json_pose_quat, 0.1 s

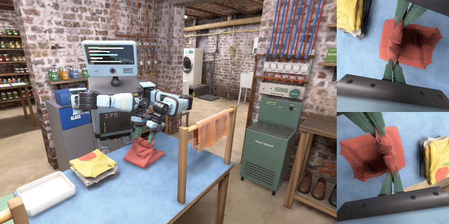R 424 49 950, 20 -26 -94, 40 -86 33, 7. L 519 101 951, 2 -33 -94, -43 85 -31, 5. Base. Camera 1490 -246 1478, -86 41 -32, 43 90 1
{"right": {"position": [0.424, 0.049, 0.950], "rotation": [0.154, 0.961, 0.220, 0.069], "gripper": 0.007}, "left": {"position": [0.519, 0.101, 0.951], "rotation": [0.027, 0.220, -0.961, 0.165], "gripper": 0.005}, "base": [0.000, 0.000, 0.000]}

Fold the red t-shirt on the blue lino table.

{"right": {"position": [0.413, 0.069, 0.937], "rotation": [0.140, 0.962, 0.223, 0.070], "gripper": 0.006}, "left": {"position": [0.509, 0.121, 0.937], "rotation": [0.032, 0.222, -0.963, 0.153], "gripper": 0.000}}
